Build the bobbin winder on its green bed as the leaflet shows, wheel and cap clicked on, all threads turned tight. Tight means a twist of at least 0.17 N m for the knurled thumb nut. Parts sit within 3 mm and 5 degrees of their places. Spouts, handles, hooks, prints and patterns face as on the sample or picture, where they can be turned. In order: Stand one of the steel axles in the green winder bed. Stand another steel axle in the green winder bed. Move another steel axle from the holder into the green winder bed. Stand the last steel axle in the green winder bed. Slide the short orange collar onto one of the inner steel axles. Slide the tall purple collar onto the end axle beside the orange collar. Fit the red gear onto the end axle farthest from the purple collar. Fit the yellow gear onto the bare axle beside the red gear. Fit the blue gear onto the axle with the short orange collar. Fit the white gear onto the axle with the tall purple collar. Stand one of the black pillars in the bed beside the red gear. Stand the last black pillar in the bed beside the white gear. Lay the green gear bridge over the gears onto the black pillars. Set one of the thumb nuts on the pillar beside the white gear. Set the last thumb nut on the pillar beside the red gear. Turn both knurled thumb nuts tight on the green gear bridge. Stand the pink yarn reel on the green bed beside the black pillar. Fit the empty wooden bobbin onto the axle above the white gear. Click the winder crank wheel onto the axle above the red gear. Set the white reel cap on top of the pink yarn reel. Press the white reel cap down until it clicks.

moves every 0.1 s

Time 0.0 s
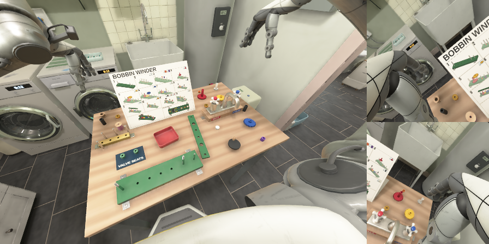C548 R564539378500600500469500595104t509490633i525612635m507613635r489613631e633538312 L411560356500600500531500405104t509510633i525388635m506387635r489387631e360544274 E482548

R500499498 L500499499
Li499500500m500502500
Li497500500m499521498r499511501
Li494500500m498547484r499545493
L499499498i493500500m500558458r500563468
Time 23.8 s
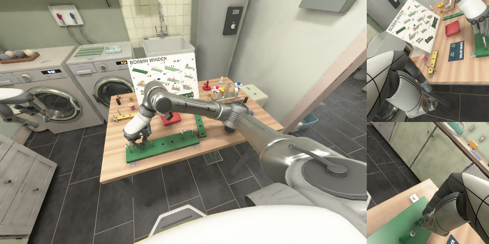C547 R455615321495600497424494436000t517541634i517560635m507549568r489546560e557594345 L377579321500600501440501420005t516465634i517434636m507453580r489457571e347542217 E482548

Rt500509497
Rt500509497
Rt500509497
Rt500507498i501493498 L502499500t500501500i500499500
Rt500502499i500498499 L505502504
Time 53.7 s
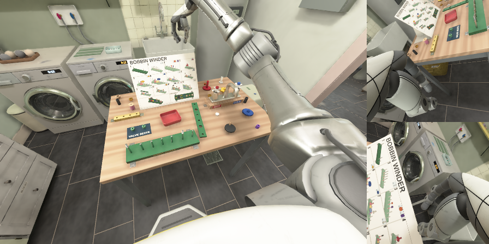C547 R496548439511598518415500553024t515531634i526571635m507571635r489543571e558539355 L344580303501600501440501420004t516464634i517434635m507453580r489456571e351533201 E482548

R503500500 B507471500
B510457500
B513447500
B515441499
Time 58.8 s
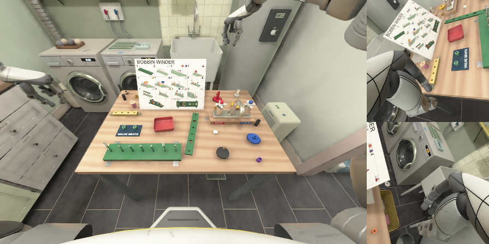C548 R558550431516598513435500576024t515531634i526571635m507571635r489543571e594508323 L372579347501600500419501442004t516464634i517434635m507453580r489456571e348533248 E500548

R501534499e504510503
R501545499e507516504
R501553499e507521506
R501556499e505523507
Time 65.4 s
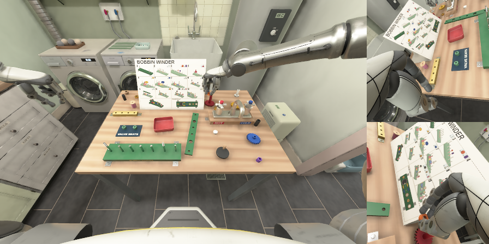C548 R532596389501600501421500561009t516536634i525561635m507561635r489545562e610513316 L372580347501600500419501442004t516464634i517434635m507453580r489456571e348533248 E500548

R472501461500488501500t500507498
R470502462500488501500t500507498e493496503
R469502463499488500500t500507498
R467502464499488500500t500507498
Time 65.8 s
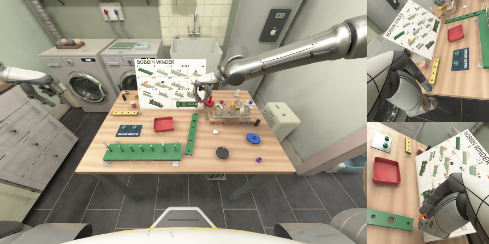C548 R519597374501600501412500547009t516536634i525561635m507561635r489545562e608510316 L372580347501600500419501442004t516464634i517434635m507453580r489456571e348533248 E500548

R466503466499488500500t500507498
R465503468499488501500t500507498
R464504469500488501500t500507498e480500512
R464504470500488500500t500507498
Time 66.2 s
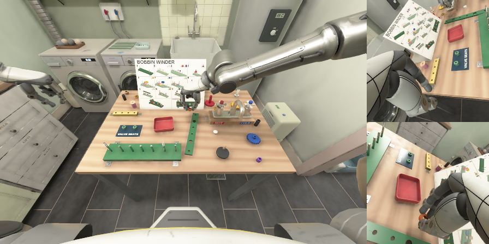C548 R505598360500600500405500531009t516536634i525561635m507561635r489545562e602510320 L372580347501600500419501442004t516464634i517434635m507453580r489456571e348533248 E500548

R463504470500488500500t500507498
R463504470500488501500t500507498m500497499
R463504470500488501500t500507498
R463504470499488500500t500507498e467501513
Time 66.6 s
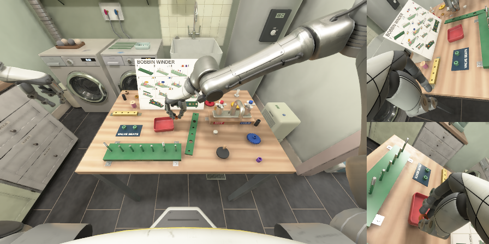C548 R489600348500600501401500514009t516536634i525561635m507561635r489545562e591511326 L372579347501600500419501442004t516464634i517434635m507453580r489456571e348533248 E500548

R463503471499489500500t500507498e465500512
R463504471500492501500t500502500m500498500
R466503473500496501500t499495502i501502501m500501501r500498509
R480502482t500498502i501498501m500498501
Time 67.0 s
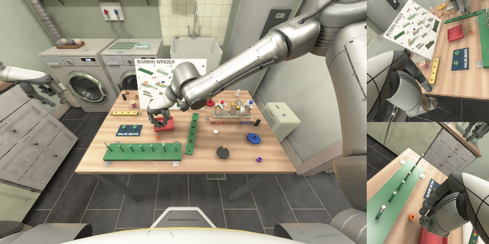C548 R474602337501600500400501502000t517542633i525558634m507558634r489545564e578513330 L373579347501600500419501442004t516464634i517434635m507453580r489456571e348533248 E500548

Rt500501501m500497501
Rt501504500i500496500
R501499499500500500500t500501500i500501500m500503500
R499503500501498500500t499496500i500507500m500508500
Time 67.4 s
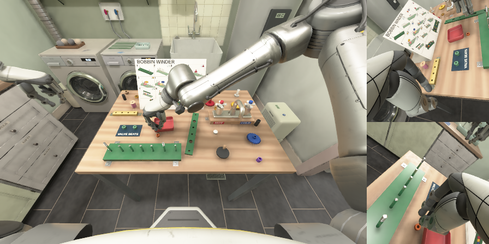C548 R472602335501600500400501502000t517542634i526556635m507556635r489543571e577513331 L373579347500600500419501442004t516464634i517434635m507453580r489456571e348533248 E500548

R498508502503496500500t499492500i500511500m500511500
R497517505506492501500t498490500i500512500m500511500
R496525509509488501500t499492500i500509500m500508500
R495531510511486501500t499495500
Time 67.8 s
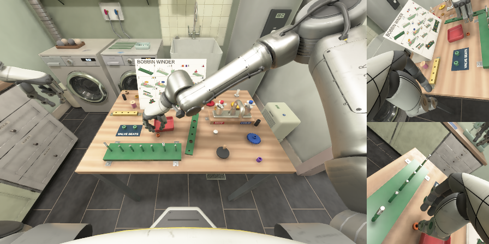C548 R470609338500600508400500491020t516533634i526569635m507569635r489543571e574519333 L373579347501600500419501442004t516464634i517434635m507453580r489456571e348533248 E500548

R495532510512485502500
R496527507509489502500
R498518504505494502500
R500509501
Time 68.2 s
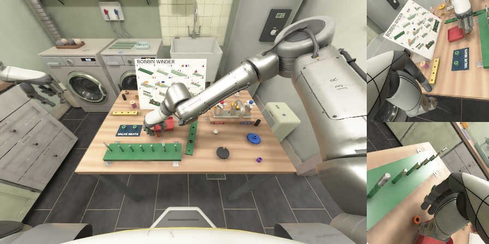C548 R468620342495598519403500475024t515531634i526571635m507571635r489543571e572529336 L373579347501600500419501442004t516464634i517434635m507453580r489456571e348533248 E500548

R501503500
hold
hold
R501501499
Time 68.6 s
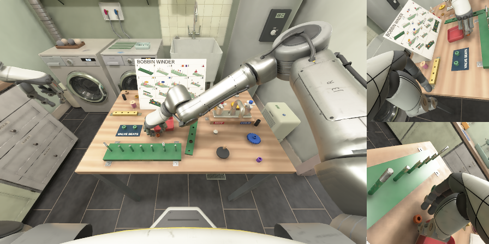C548 R468621342495598520403500475024t515531634i526571635m507571635r489543571e572530336 L373579347501600500419501442004t516464634i517434635m507453580r489456571e348533248 E500548

R501504499
R501507498
R500509498
R500508498
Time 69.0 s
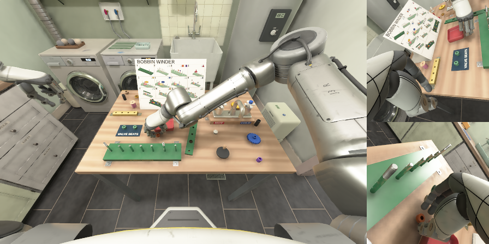C548 R468624342495598520403500475024t515531634i526571635m507571635r489543571e573534337 L373579347501600500419501442004t516464634i517434635m507453580r489456571e348533248 E500548

R501505499
R501502499
hold
hold
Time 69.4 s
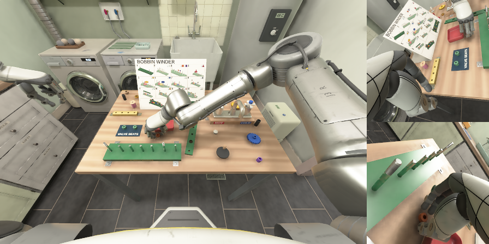C548 R468625342495598520403500475024t515531634i526571635m507571635r489543571e573535337 L373579347501600500419501442004t516464634i517434635m507453580r489456571e348533248 E500548

Rt500502500i500499500m500498500
Rt501505500i500496500m500495500
Rm500495500
Rt501504500i500495500m500495500
Rt501504500i500495500m500495500
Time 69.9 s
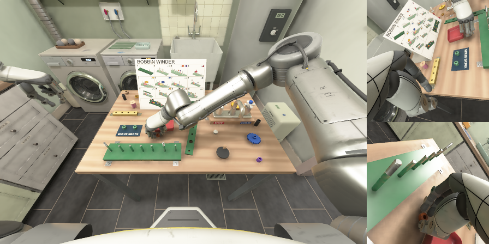C548 R468625342495598520403500475014t516535634i526567635m507565635r489543571e573535337 L373579347501600500419501442004t516464634i517434635m507453580r489456571e348533248 E500548

Ri500495500m500495500
Rt500499500i500495500m500499500
Rt500501500i500499500m500499500
Rt501506498i499499499m500497498r500500499
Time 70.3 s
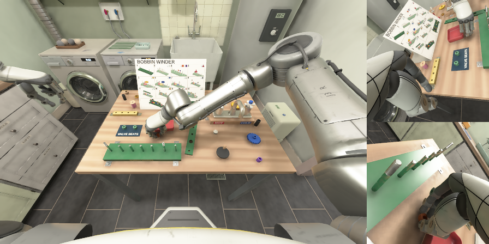C548 R468625342495598520403500475012t516535635i526563636m507563636r489543571e573535337 L373579347501600500419501442004t516464634i517434635m507453580r489456571e348533248 E500548

R501498499t501510498i499498499m500496498r500500497
R501492498500496500500t501509498
R501486496500492500500t501507498i500496499r500500497e482461495
R501481493500489500500t500506498m499496499r500500497
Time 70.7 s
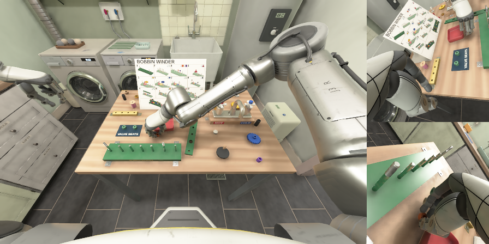C548 R468623342494598519405500470008t517538634i526564636m507562635r489543568e570528336 L373579347501600500419501442004t516464634i517434635m507453580r489456571e348533248 E500548

R502478492500488500500t500505499r500500497e473445487
R502476493501489500500t500506499r500500497e487466490
R502475488501487500500t500506498m500497499r500501497e508496498
R503469483500483499500t501508498i499495499e524519504
